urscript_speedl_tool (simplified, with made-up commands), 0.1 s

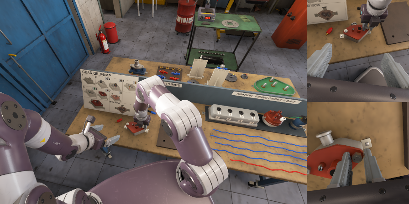R -67 846 444, 0 100 0, 96 -1 -30, 25. L -214 627 293, 35 73 58, 85 1 -52, 94. Base. Camera 910, 0 79 61, 100 0 0

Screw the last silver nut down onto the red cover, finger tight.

right: speedl(in_tool([-0.001, -0.004, -0.001, -0.01, 0.01, -0.05]), a=5)
right: rq_move(186)
left: speedl(in_tool([0.000, 0.000, 0.000, 0.00, 0.00, 0.00]), a=5)
left: rq_move(0)
set_base([0.000, 0.000, 0.00])
